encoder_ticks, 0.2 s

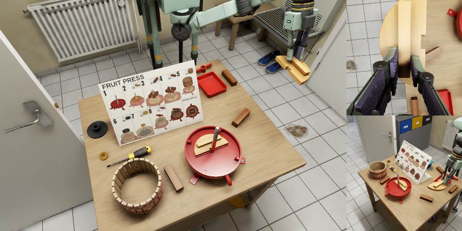R joints -55 117 64 58 -99 -105 -7, 808 201 361, 34 -2 -94, -8 -100 0, 18. Torso joints 589. Base. Camera 1261 -414 857, -58 18 -80, 35 94 -4
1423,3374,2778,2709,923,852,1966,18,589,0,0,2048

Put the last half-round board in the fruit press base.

1421,3374,2776,2710,922,852,1966,10,589,-2,17,2034
